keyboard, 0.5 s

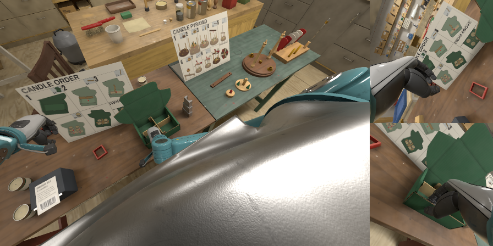R -141 596 215, -4 100 9, -44 -10 89, 2, tips 15 37 124, 22 52 125, 5 55 126. L -448 397 155, -28 96 0, 33 9 -94, 18, tips 15 -30 125, 21 -63 126, 4 -64 125. Base. Camera 649, 0 89 46, 100 0 0

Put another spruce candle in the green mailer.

R> z17 thumb 1 -8 0 index 0 12 0 middle 0 9 0
